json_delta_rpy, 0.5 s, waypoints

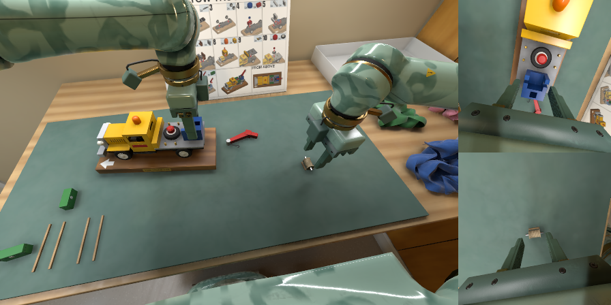R 382 -262 60, 0 0 -100, -100 -7 0, 44. L 482 18 116, -1 0 -100, 99 -12 -1, 57. Base. Head -10 55. Camera 165 -13 435, 57 -10 -82, -17 -98 0

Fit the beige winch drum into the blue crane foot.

{"right": {"position": {"x": 0.3, "y": 2.0, "z": -14.0}, "rotation": {"roll": -0.5, "pitch": 0.1, "yaw": -5.0}}, "left": {"position": {"x": -3.2, "y": 10.7, "z": 25.0}, "grip": 0.49}, "base": {"forward": -0.1, "left": -0.1, "turn_left": 0.0}}
